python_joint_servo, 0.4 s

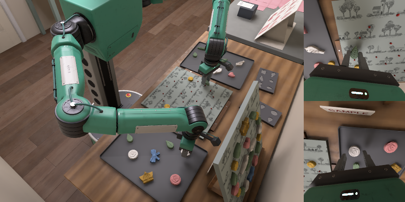R joints 89 41 -98 84 -90 81 -151, 672 -261 42, 0 0 -100, 25 -97 0, 53. L joints 100 32 -112 103 95 -72 53, 569 127 49, 0 0 -100, -26 -96 0, 25. Torso joints 612. Base. Camera 778 -652 810, -37 52 -77, 82 58 0
right.servo_j([1.549, 0.709, -1.713, 1.460, -1.570, 1.411, -2.638])
right.gripper.move(0.053)
left.servo_j([1.745, 0.559, -1.961, 1.793, 1.652, -1.253, 0.925])
left.gripper.move(0.025)
torso.move(0.612)
base.move(0.000, 0.000, 0.000)

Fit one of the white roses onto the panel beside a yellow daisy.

right.servo_j([1.549, 0.710, -1.713, 1.456, -1.571, 1.412, -2.642])
left.servo_j([1.742, 0.555, -1.957, 1.784, 1.654, -1.253, 0.915])
left.gripper.move(0.000)
